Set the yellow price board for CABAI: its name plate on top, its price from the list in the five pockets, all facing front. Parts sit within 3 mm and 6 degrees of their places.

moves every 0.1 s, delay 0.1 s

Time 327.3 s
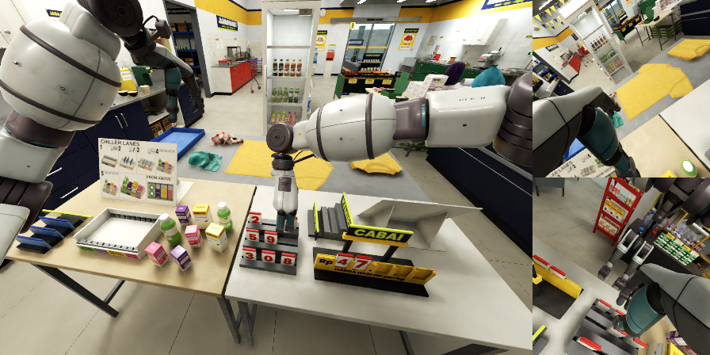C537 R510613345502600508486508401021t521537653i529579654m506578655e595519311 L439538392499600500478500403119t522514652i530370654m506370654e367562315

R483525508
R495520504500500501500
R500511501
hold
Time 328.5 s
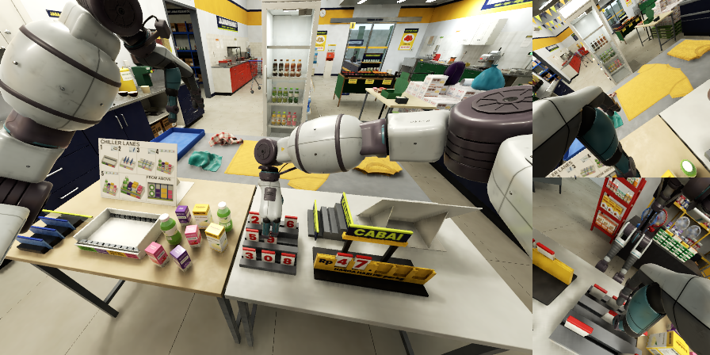C537 R504626347501600507486507401021t521537653i529579654m506578655e588528315 L439538392499600500478500403119t522514652i530370654m506370654e366562316

R498517500
R500514500
R500508500
hold
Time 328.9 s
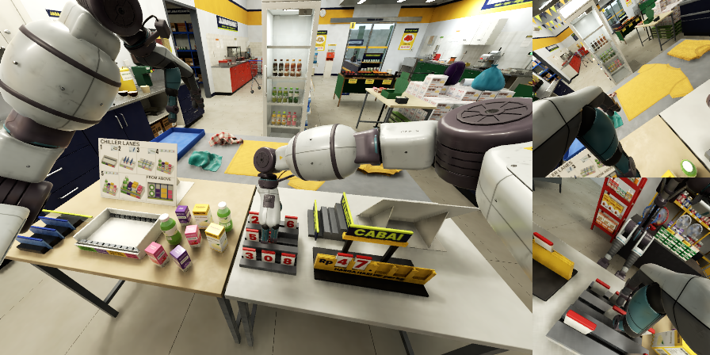C537 R504632347501600507486507401021t521537653i529579654m506578655e587532315 L439538392499600500478500403119t522514652i530370654m506370654e366562315

hold
hold
Rt500503500i500498500m500496500
Rt500505500i500496500m500495500
Rm500495500
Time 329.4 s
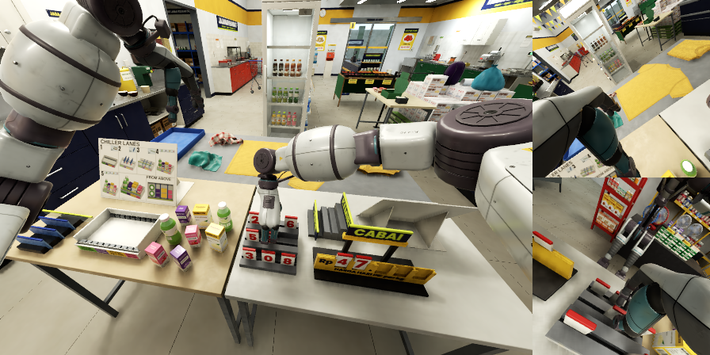C537 R504632347501600507486507401016t522539653i529577654m506575655e587532316 L439538392499600500478500403119t522514652i530370654m506370654e366562315

Rt500504500i500496500m500495500
Rt500504500i500496500m500495500
Rt500504500i500496500m500495500
Rt500504500i500496500m500494500
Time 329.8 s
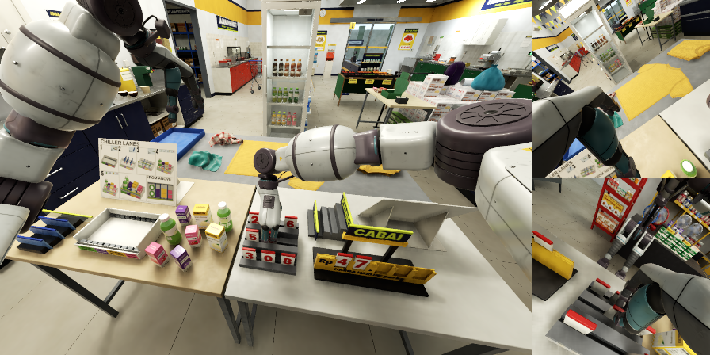C537 R504632347501600507486507401007t522544653i529572654m506570655e587532316 L439538392499600500478500403119t522514652i530370654m506370654e366562315

Rt500499500i500496500m500500499
Ri500495500m500500499
Ri500497500
Rt500509498i500498499m500496499
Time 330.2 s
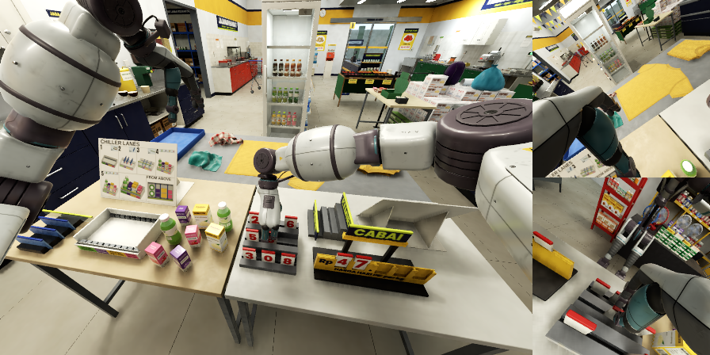C537 R504632347501600507486507401007t522542654i529568655m506569654e587532316 L439538392499600500478500403119t522514652i530370654m506370654e366562315

Rt501516495i500495497m500494498
Rt502520494i500492496m500493498
Ri500490496
R500494500t501516495m501493497
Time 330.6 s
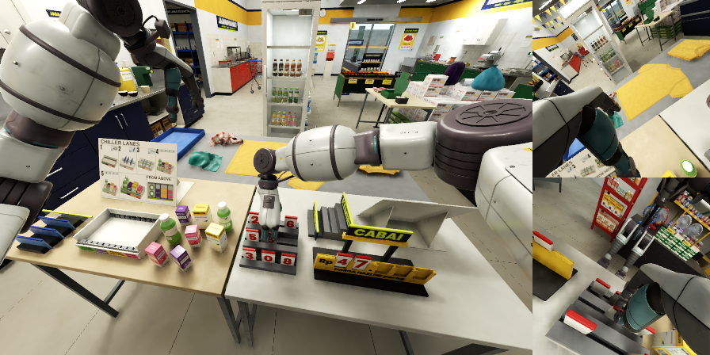C537 R504632347501600507486507401003t522546653i530569654m505568655e587532316 L439538392499600500478500403119t522514652i530370654m506370654e366562315

R500485500e501488498
R500471500m501492497e502480497
R500457500e504474495
R503449498e509472492
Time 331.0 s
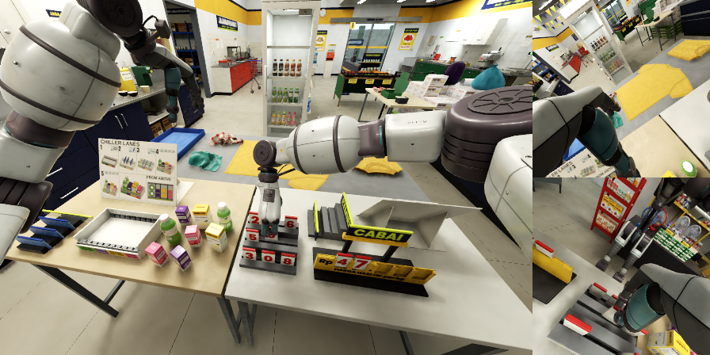C537 R504620347501600507486507401003t522545653i530569654m506568655e588525314 L439538392499600500478500403119t522514652i530370654m506370654e366562315

R509443497e512467489
R522453493500500500500
R539469486
R553485481
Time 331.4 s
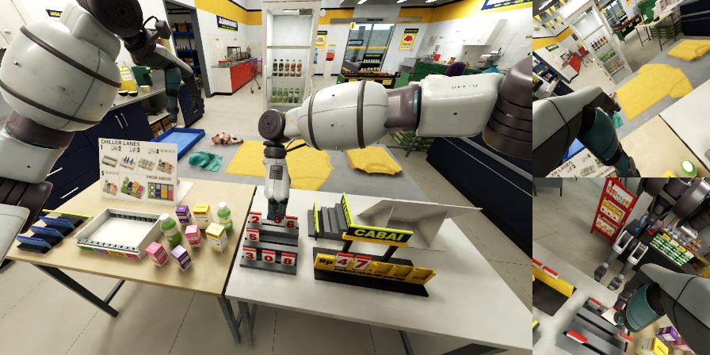C537 R513600344501600508486508401003t522545653i530569654m506568655e599513307 L439538392500600500478500403119t522514652i530370654m506370654e367562315

R558495480
R559500480e547497469
R559502479e545496466
R558501479e544499464
